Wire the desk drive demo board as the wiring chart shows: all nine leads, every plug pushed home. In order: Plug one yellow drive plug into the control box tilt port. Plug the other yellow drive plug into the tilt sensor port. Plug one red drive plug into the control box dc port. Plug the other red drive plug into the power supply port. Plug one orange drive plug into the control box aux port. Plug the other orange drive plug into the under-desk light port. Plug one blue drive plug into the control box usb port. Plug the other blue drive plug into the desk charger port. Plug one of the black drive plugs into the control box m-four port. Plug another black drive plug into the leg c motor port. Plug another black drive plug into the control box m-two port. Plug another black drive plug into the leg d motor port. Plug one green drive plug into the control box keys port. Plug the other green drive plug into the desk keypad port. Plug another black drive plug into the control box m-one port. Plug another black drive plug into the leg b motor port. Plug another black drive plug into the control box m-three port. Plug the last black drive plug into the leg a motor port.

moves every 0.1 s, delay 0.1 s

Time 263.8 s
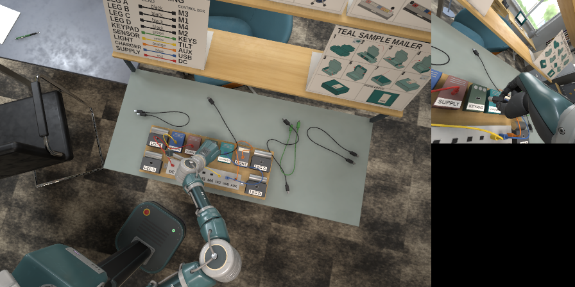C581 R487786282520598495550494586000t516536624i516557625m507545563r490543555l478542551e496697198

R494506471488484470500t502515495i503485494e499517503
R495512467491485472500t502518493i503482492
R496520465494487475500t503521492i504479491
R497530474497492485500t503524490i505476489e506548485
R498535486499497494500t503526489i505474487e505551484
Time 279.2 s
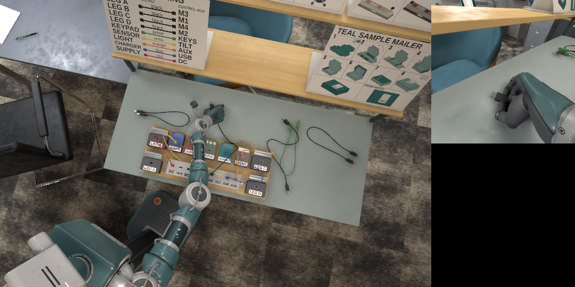C581 R490827345482585549594500534006t518531606i518560608m506543574r490540566l478539560e474752237

Rt502524486i504477485m500500497r500500497
R499498498t502524486m500500497r500500497l501501497
R499494498i504477484m500500497r500500497
R499487498t502525484i505477483m500500497r500500497l500500498
R498482499t501521487i504480486m500500497r500500497l500500498
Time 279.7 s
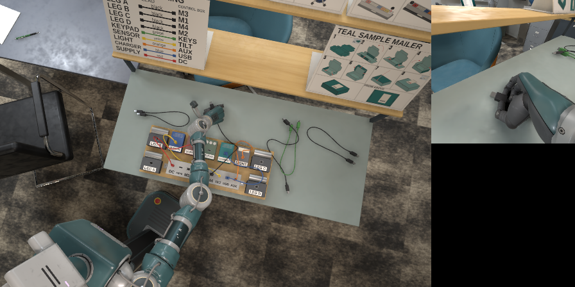C581 R489826344482586549594500533005t519532607i518560608m506544569r490540561l479540555e475752236

R499486499t501517490i504483489m500500497l500500498
Rt500512494i502487493m500500497r500501497l500501498
Ri502488493m500500497l500501498
hold
R499496498m500501498r499501499l500501499
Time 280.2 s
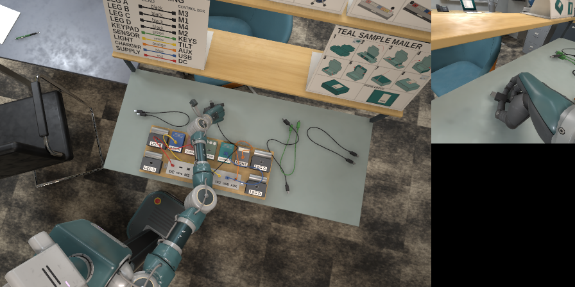C581 R490821344482585549594500533005t519532607i518560609m507544565r490541558l479540552e479751235

R499478493499498500500e521491493
R500458487496494499500e538483486
R501447484491484496500t500513493i503487492r500502499e543472486
R500448483486475493500t501515491i504484490e538464490
R502453484484470490500t501518490i504482489e531461494
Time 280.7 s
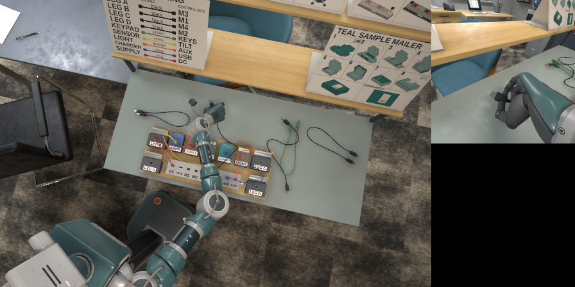C581 R490808340480589542590501543005t519532607i518560609m506545562r490542556l478542551e492745230

R503460484485468488500t501520488i504480487e525464495
R508468482486468486500t502522486i505478485e521468494
R512474480487468485500t502525484i505477483e519470491
R515480479489469484500
R517485478492469483500
